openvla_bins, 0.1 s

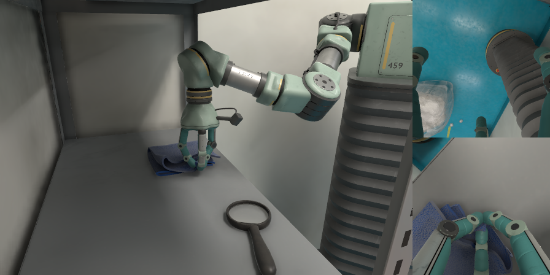R -13 62 707, 2 96 28, -78 19 -60, 5, tips 0 -5 148, 6 5 149, -16 10 146. L 563 -45 488, 0 94 34, -90 -15 41, 142, tips 0 82 147, 71 -41 147, -71 -41 147. Camera 1275, 0 -94 -34

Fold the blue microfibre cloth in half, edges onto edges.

128 126 128 128 128 128 0 128 129 127 126 127 127 130 127 126 128 128 128 128 128 128 255 128 128 128 128 128 128 128 128 128
